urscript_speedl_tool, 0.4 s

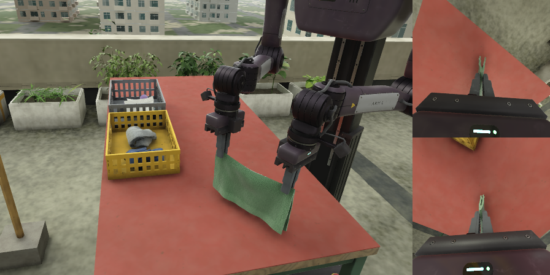R 68 444 758, -2 100 -7, 71 6 70, 5. L 220 443 605, -8 100 -1, -71 -6 -70, 6. Base. Camera 1391, 2 47 88, 100 -5 0

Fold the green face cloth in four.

speedl(in_tool([0.003, 0.001, -0.001, 0.00, 0.00, 0.00]), a=5) # right
rq_move(240) # right
speedl(in_tool([-0.003, -0.001, 0.001, 0.00, 0.00, 0.00]), a=5) # left
rq_move(238) # left
set_base([-0.054, -0.132, -0.115])
